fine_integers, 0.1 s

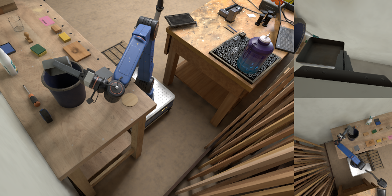R 318 -684 369, -79 -50 34, 49 -19 85, 3. Camera 1015 -860 1028, -39 44 -81, 68 73 7
31804,-68385,36896,12665,-3722,-12465,266

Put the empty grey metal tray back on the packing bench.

33835,-68677,38352,13296,-5747,-10617,5
